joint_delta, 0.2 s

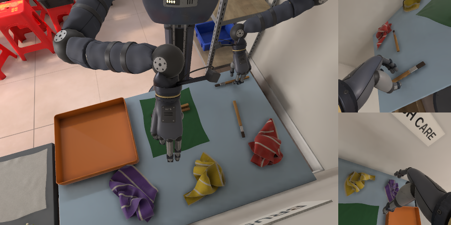R joints 82 18 -73 90 47 -90 66, 611 -14 323, 0 0 -100, 100 0 0, 96, tips 15 -12 123, 24 105 124, 6 106 125, -10 40 66, -21 39 59. L joints -25 71 -60 139 -34 -75 109, 187 279 32, 0 0 -100, -95 -31 0, 31, tips 15 -24 125, 24 -69 125, 7 -70 126, -10 -40 66, -22 -40 59. Torso joints 765. Base. Camera 797 -7 847, -45 -4 -89, -3 100 -3

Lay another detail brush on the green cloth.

Rt500500500i500500500m499500500r500500500l500500500 L501495500496500501498499t500500500i500500500m500500500r500500500l500500499
